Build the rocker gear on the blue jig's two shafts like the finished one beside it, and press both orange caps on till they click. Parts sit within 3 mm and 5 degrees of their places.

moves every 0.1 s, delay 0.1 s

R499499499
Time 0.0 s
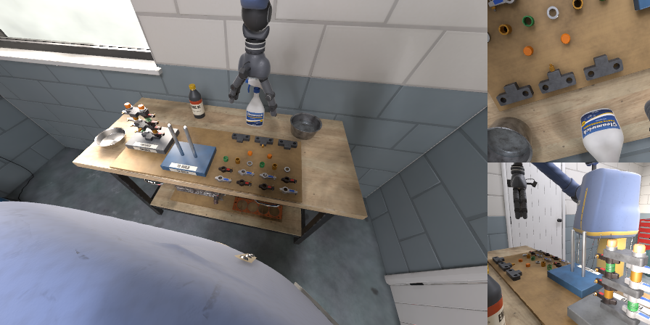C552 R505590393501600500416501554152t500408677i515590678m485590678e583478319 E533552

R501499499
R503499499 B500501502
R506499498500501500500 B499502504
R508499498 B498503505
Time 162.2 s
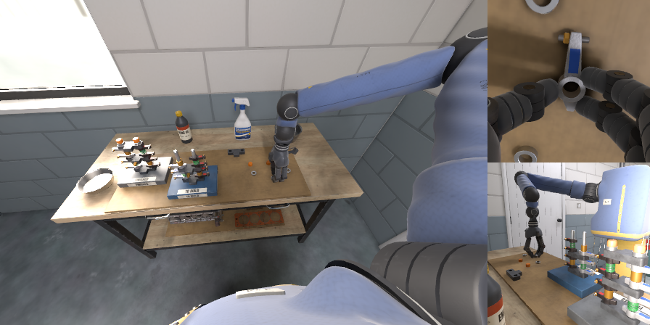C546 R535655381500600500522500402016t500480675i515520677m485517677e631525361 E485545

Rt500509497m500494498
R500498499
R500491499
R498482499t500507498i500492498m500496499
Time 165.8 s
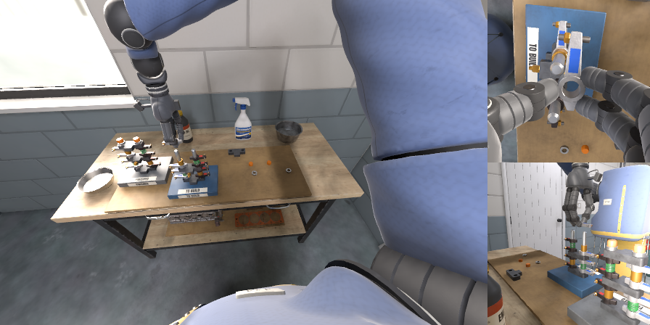C546 R431597375500600500486500599016t500480676i515520678m485517678e535472363 E485545

R496509487500499500500
R497510492
R498511497
R499513499
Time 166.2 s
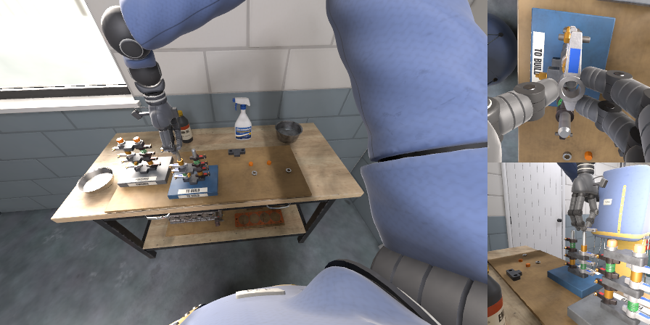C546 R430601372500600500485500599016t500480676i515520678m485517678e533474364 E485545

R500515499
R499520498
R499523498
R499519499
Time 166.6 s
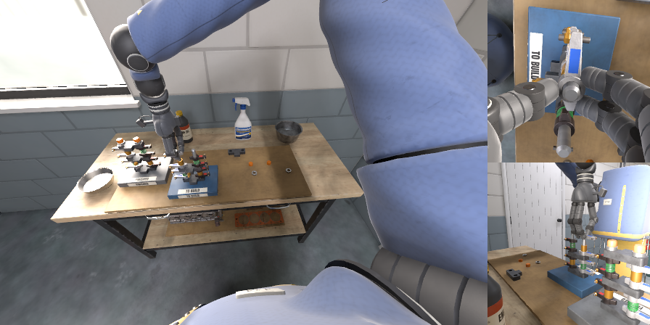C546 R430610372500600500485500599016t500480676i515520678m485517678e531478367 E485545

R499512499t500505498i500494498
R499505498t500502500i500498500m500499500
Rt500499500i500501500m500501500
R499499498t500498500i500502500m500503500
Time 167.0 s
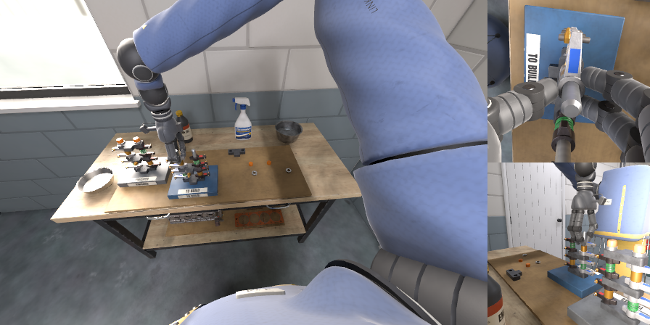C546 R430614372500600500485500599018t500479676i515520678m485517678e530482369 E485545

Rt500497500i500503500m500504500
Rt500496500i500504500m500505500
Rm500505500
Rm500504500
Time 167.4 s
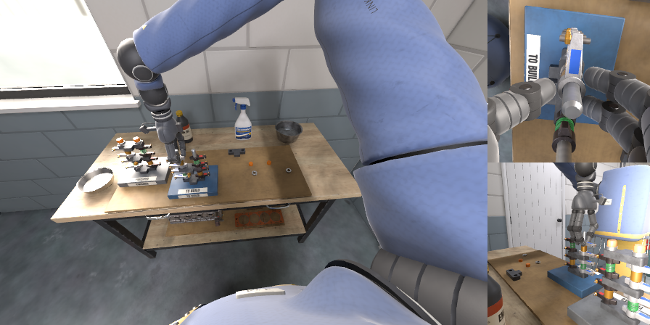C546 R430614372500600500485500599025t500475677i515524678m485522678e530482369 E485545

Rt500499500m500503500
Rt500499500
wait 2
R499491499
R499481499
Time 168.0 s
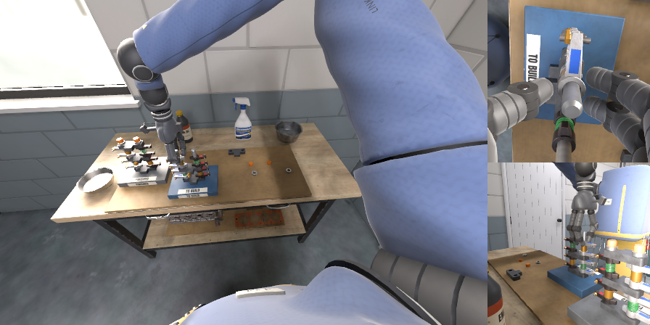C546 R430614372500600500485500599030t500473677i515525678m485525678e530482369 E485545

R499467499
R501458500500501499500t500496500i500504500m500504500
R507461507500509499500t500487500i500513500m500513500e512482490
R514472515500519500500t500484500i500515500m500515500e519491497
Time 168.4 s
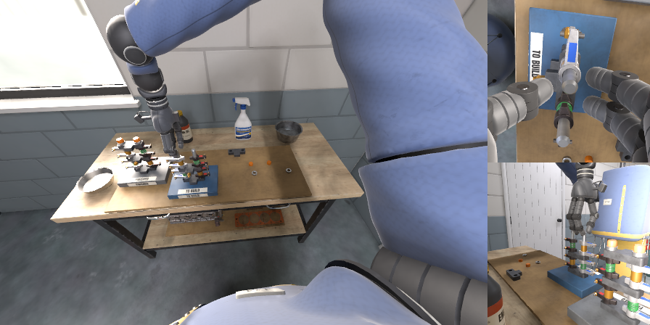C546 R430602372500600500486500599031t500473677i515526678m485526678e533475365 E485545

R523486523500529500500t500488500i500512500m500512500e525503505
R530496528499537500500e529512510
R533501531499540499500
R533501531500541499500
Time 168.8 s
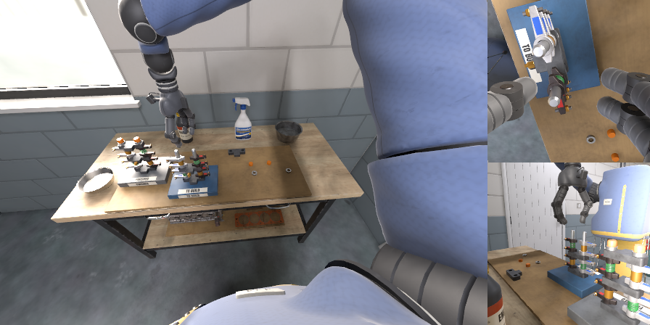C546 R439594382500600500527500596061t500458677i515541678m485541678e545474366 E485545

R531503529501541499500
R530507528501541499500
R528517525500542499500
R525526523500542500500e520527514
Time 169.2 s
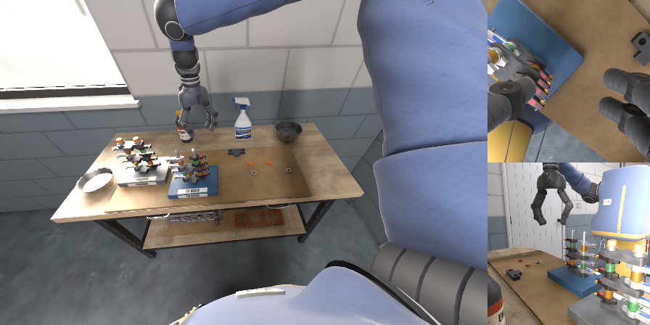C546 R453597395500600500578500563062t500457677i515541678m485541678e557481370 E485545

R522532521500541500500
R521532520500541499500
R522534520501541499500
R522533520501541499500
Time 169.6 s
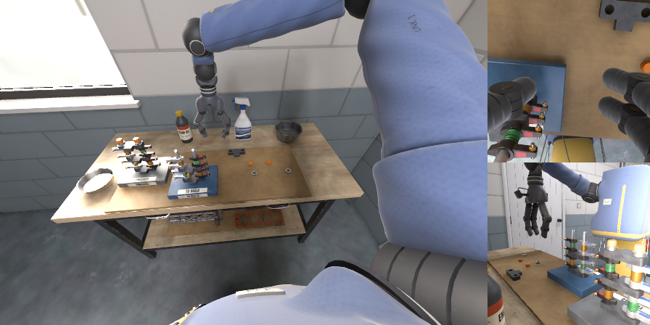C546 R464610405500600499600500504062t500457677i515541678m485541678e565494376 E485545

R522533519500541500500e516532510
R522534520500541500500e517530508
R522534520501541500500
R521533520501541499500
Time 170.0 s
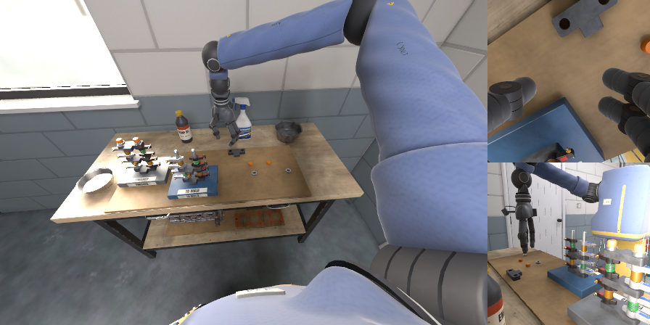C546 R474625415500600499583500445062t500457677i515541678m485541678e573508380 E485545

R520532518500540499500
R517531516500537500500
R513527511501530500500
R509522507501524499500e504519503
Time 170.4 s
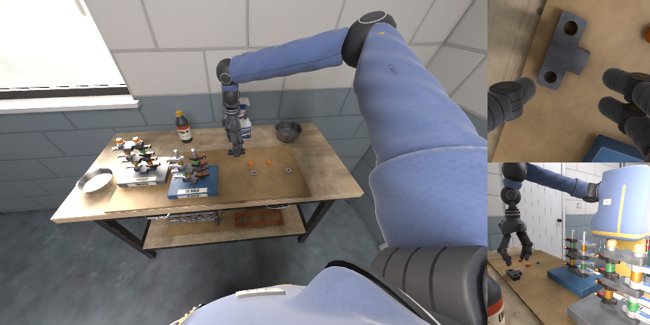C546 R483640423500600499538499407062t500457677i515541678m485541678e579521383 E485545

R505515503501517500500e502512502
R502509501501510500500e500510502
R501503500500505500500
hold
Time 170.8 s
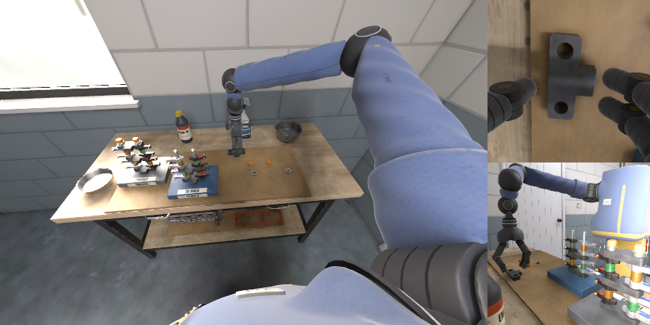C546 R486648426500600500511500401062t500457677i515541678m485541678e580527384 E485545

hold
hold
R499505497501499500500
R498511495
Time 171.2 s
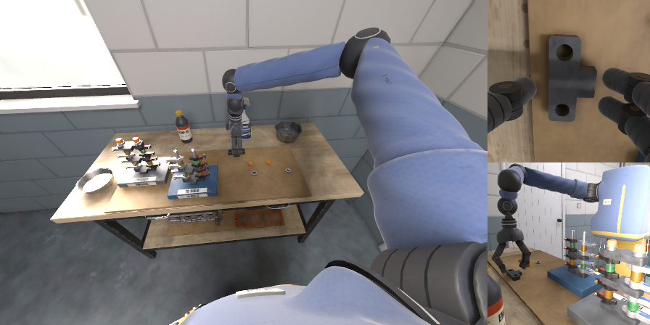C546 R486649426500600500510500400062t500457677i515541678m485541678e580528384 E485545

R499513496500499500500
R499511498
R499506498
R499501498
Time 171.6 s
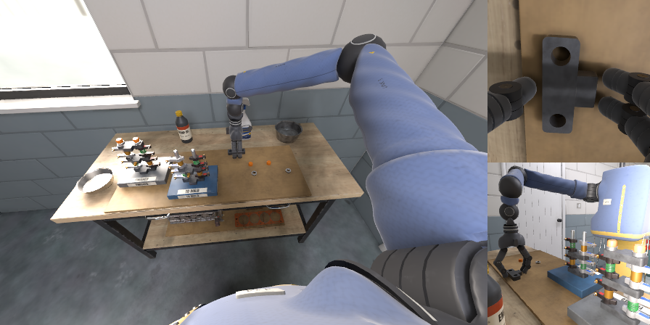C546 R485655425500600500511500401062t500457677i515541678m485541678e580531385 E485545

hold
Rt500504500i500496500m500496500
Rt500505500i500495500m500495500
Rt500505500i500495500m500495500
Rt500505500i500495500m500495500
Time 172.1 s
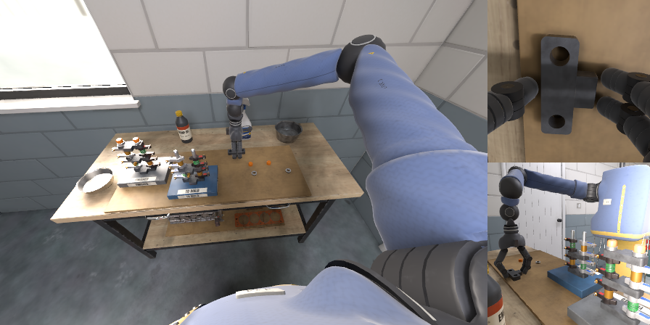C546 R485655425500600500511500401057t500460677i515539678m485539678e580531385 E485545

Rt500505500i500495500m500495500
Rt500501500i500499500m500499500
Rt500508498i500493499m500494499
Rt500517495i500487497m500488497
Rt500523493i500482495m500483495
Ri500483495
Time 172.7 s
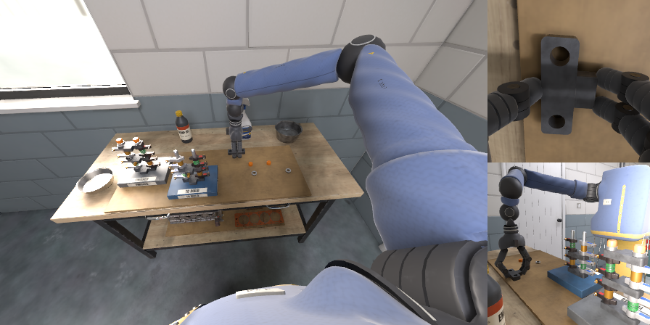C546 R485655425500600500511500401046t500465676i515534678m485534678e580531385 E485545

Ri500482496m500483496
Ri500483496
Rt500521494
R499497499t500520494i500484496m500484496
R499490499
R499480499m500485496
R497466495t500519494e497474496
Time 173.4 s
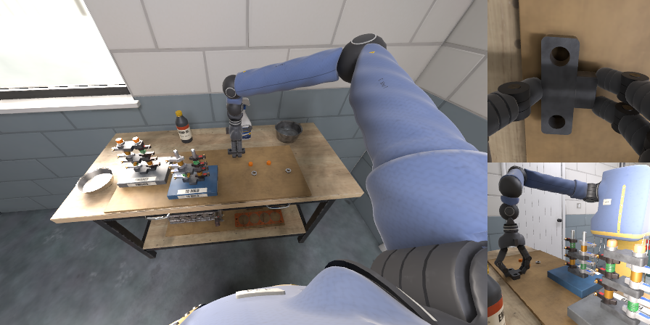C546 R485653425500600500511500401046t500465676i515534678m485534678e580531384 E485545

R494454490e494459493
R488447482e494461492
R484448474e495470493
R481450470e493475494
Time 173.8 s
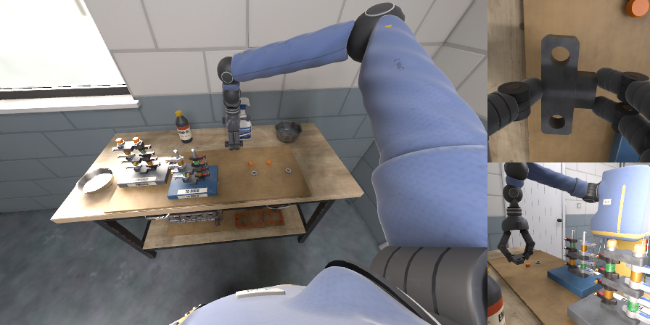C546 R482634419500600501511501401046t500465676i515534678m485534678e579516382 E485545

R480450470e491476494
R480451469e491475493
R479452468e489475493
R477454465e487476493
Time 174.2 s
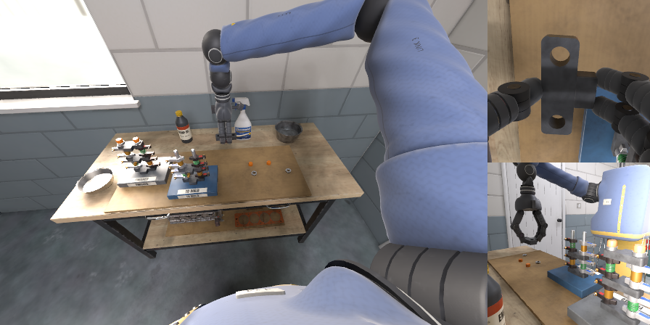C546 R474613407500600501511501401046t500465676i515534678m485534678e577504378 E485545

R475458462e484475492
R472468457e477460485
R469476453e471454481
R468485450e471471488
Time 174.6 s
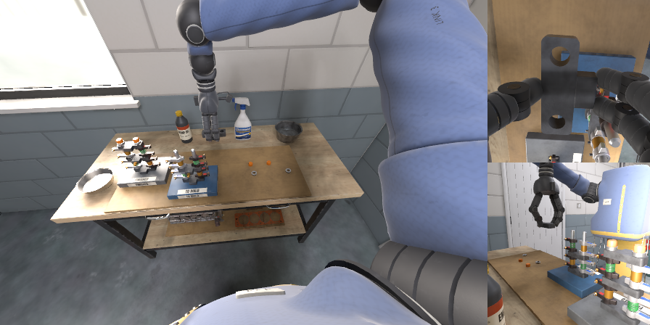C546 R463598390500600501510501401046t500465676i515534678m485534678e570489373 E485545

R468493450e473489496
R470497454
R474498459
R480498469
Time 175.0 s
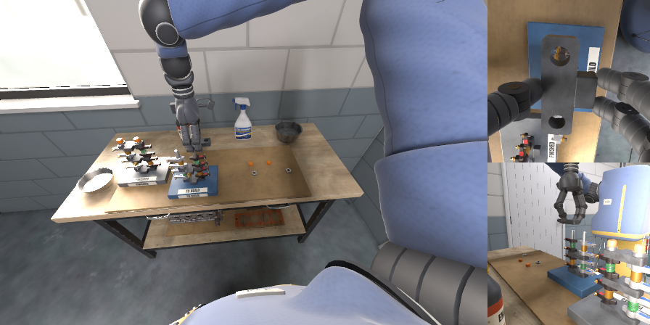C546 R450595370500600501510501401046t500465676i515534678m485534678e558480370 E485545

R487498479
R493498489
hold
hold
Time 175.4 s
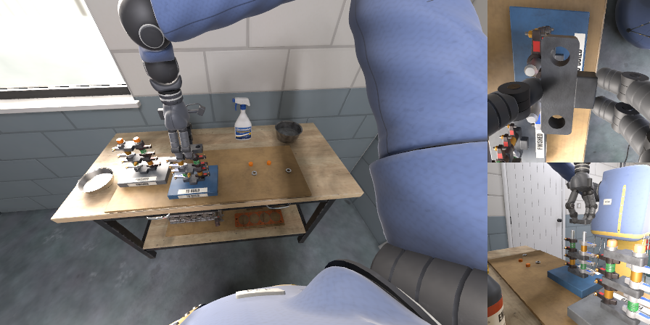C546 R446595362500600501510501401046t500465676i515534678m485534678e552480370 E485545

hold
R494499503
R489501508
R486503512
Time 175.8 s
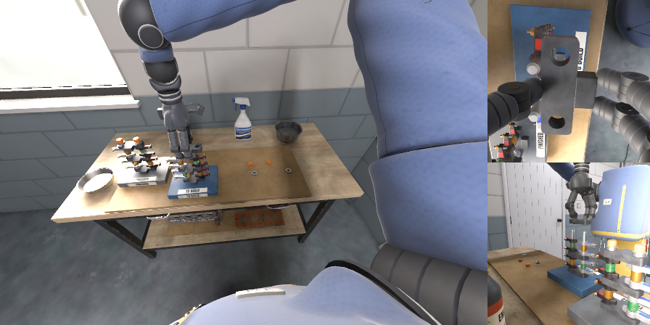C546 R444596364500600500511500401046t500465676i515534678m485534678e551480370 E485545

R484504513e485504502
R485505512e485503501
R488505509
R494506504
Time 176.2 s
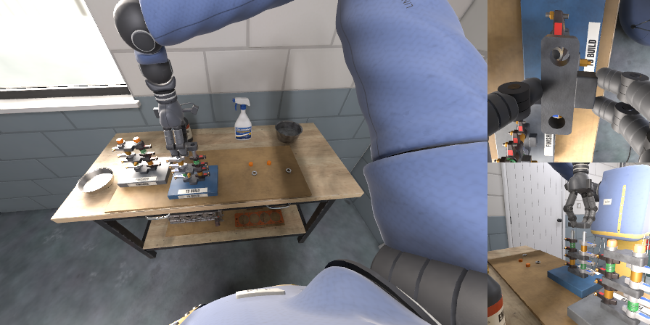C546 R439599369500600500510500401046t500465676i515534678m485534678e545482370 E485545

R498507501
R500509499
R499510498
R499513498
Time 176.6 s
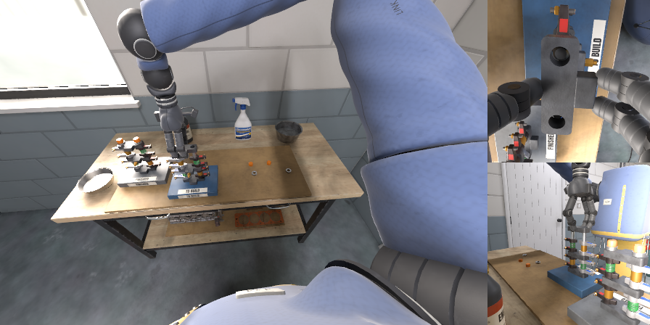C546 R438603370500600500511500401046t500465676i515534678m485534678e543484372 E485545

R499515499
R499513499
R499510498t500515496i500488497m500488497
R500504498t500505499i500496499m500496499
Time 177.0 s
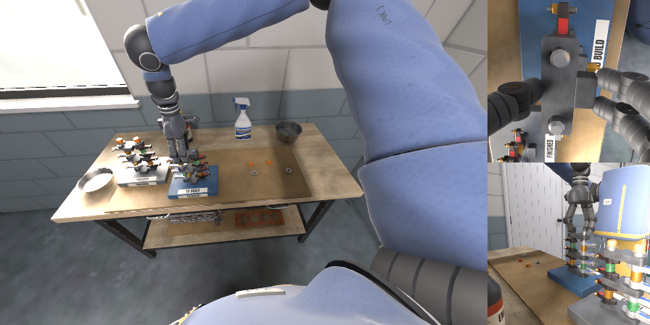C546 R438610370500600500511500401046t500465676i515534678m485534678e542489374 E485545

Rt500499500i500501500m500501500
Rt500498500i500502500m500502500
Rt500497500i500503500m500503500
Rt500497500i500503500m500503500
R499499499
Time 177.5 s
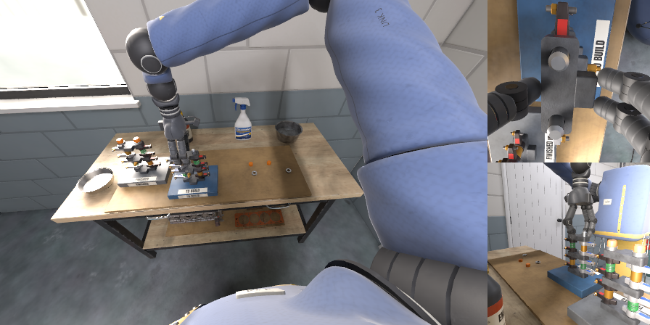C546 R438610370500600500511500401052t500462676i515537678m485536678e542490375 E485545

Rt500498500i500502500m500502500
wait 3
Rt500499500i500501500m500501500
Rt500492503i500508502m500508502
Rt500476505i500523504m500523504
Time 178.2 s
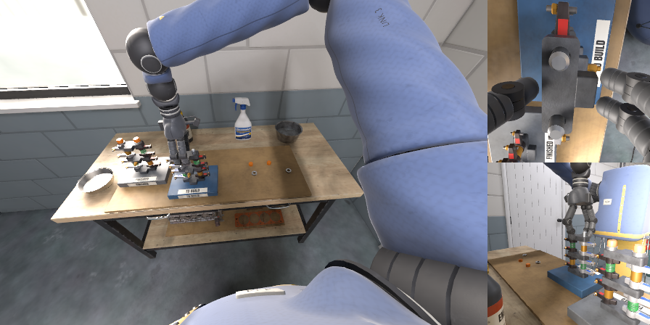C546 R438610370500600500511500401058t500459677i515540678m485539678e542490375 E485545

Rt500459502i500540502m500540502
Rt500462498i500540498m500540498
Rt500473496i500525497m500525497
Rt500487497i500514497m500514497
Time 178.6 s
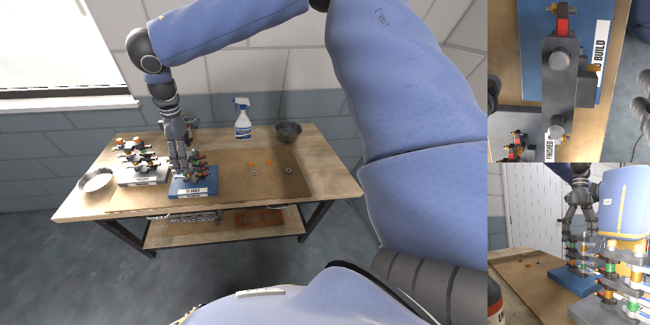C546 R438610370500600500511500401141t500417679i515581681m485581680e542490375 E485545

Rt500494498
Rt500497499m500504499
R499497498
R499490498t500499500
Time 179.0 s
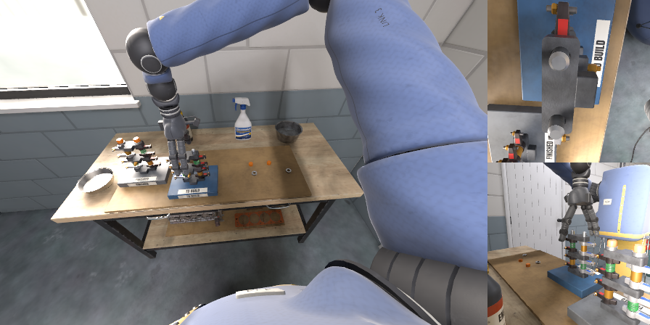C546 R438610370500600500511500401152t500408677i515590678m485590678e542490375 E485545

R501482499
R511476502500501499500e514485493
R524475505500504499500t500505500i500496500m500496500
R536485507500506500500t500513500i500488500m500488500
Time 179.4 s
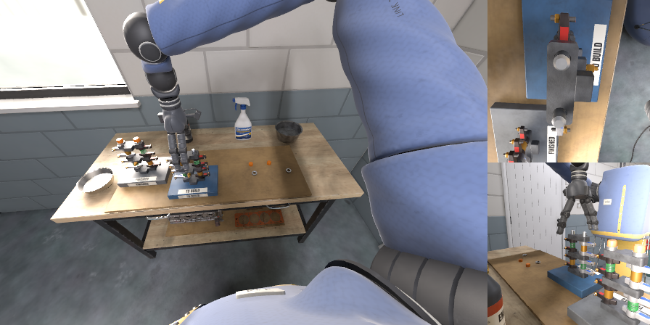C546 R441602371500600500509500400152t500408677i515590678m485590678e545485373 E485545

R541498508500507500500
R534505508500506500500t500509499i500490499m500490499
R522507505500504499500t500507499i500490499m500490499e520505501
R514507502500503499500t500506500i500489500m500489500e513504501
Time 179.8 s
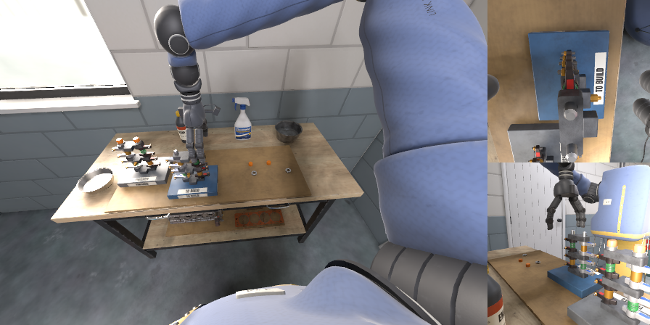C546 R456602375499600500500500400132t500422677i515576678m485576678e561485372 E485545

R512507501500503499500t500506500i500489500m500488500e512506502
R513507502t500507500i500488500m500487500e513507503
R513508502500502500500t500507500i500489500m500488500e513508503
R512509502500503500500t500508500i500488500m500488500
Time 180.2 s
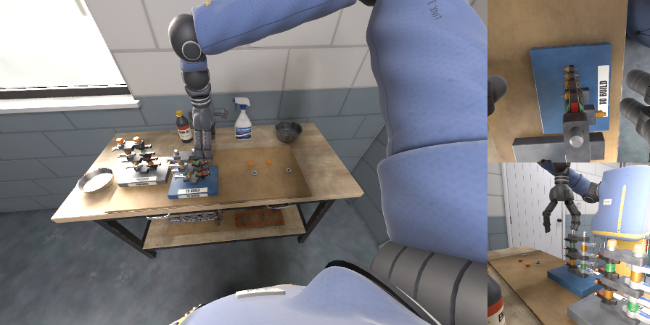C546 R463605377500600500496500400109t500430677i515562678m485561678e567487373 E485545

R511510501500503500500t500508500i500488500m500488500
R511510501500503500500t500509500i500488498m500488496
R511510502t500509500i500488492m500488491
R511510502500502499500t500510500i500488486m500487483
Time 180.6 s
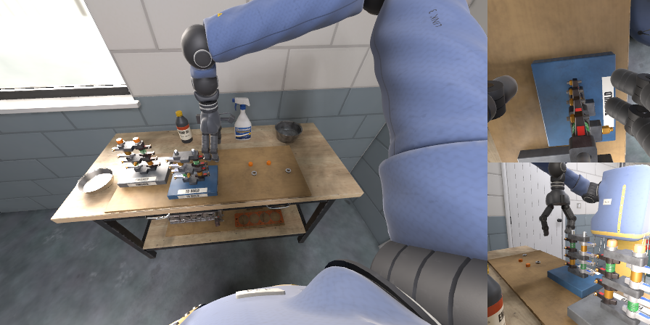C546 R468610378500600500492500400084t500440677i515547677m485546676e571491374 E485545

R511509501500503499500t500509500i500488485m500488486
R511509501500503500500t500511495i500489489m500489491
R511510501500503500500t500512489i500491495m500497497
R512510502t500512485i500498499m500496500
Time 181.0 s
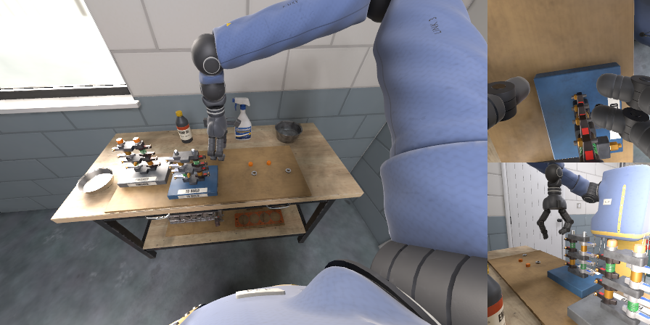C546 R473615379500600500488500401055t500453674i515531661m485531660e576494375 E485545

R511509502501502500500t500512486i500497500e511506500
R511509502501503500500t500510492e511506500
R511509501500503500500i500499500e511508501
R511510501500503500500t500497504i500497499m500496499
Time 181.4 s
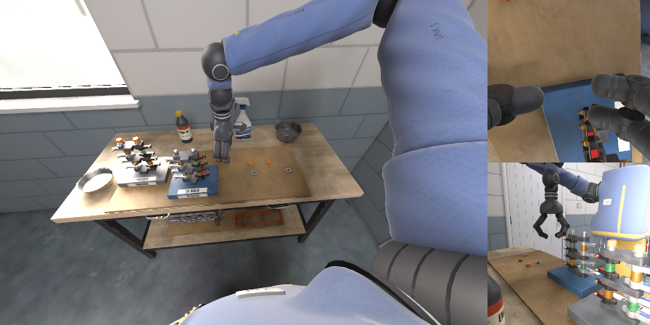C546 R478620380500600500484500401037t500468659i515528660m485528660e580496375 E485545

R511510502t500494503i500499500m500499500
R511510502500502500500t500503499i500500501
R511510501500503500500i500501500
R512510501500503500500m500501500
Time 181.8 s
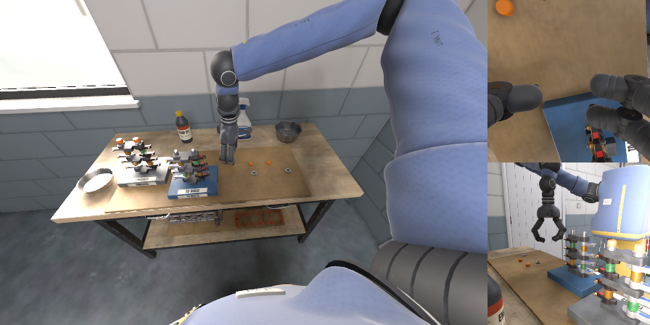C546 R483625382500600500480500402037t500467660i515527660m485527660e584500375 E485545

R511509502500503500500t500502499
R511509502
R511509502501502499500
R511510501501503499500
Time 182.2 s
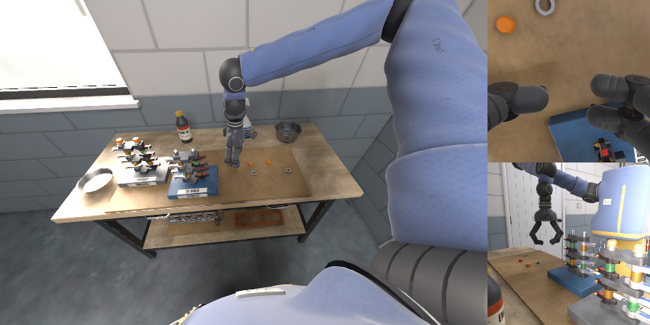C546 R489630383500600500477500403034t500471659i515527660m485527660e589504375 E485545

R511510501500503500500e510507499
R511509502500503500500
R511509502500502500500
R512510501500502500500
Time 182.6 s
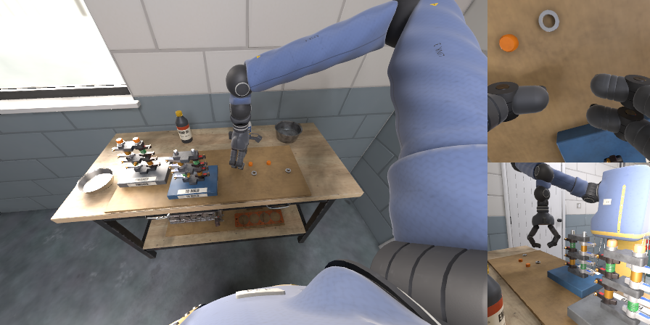C546 R494634384500600500473500404034t500471658i515527660m485527660e593506375 E485545

R512509502500503500500
R511509502500503500500
R511510501500503500500
R511510501
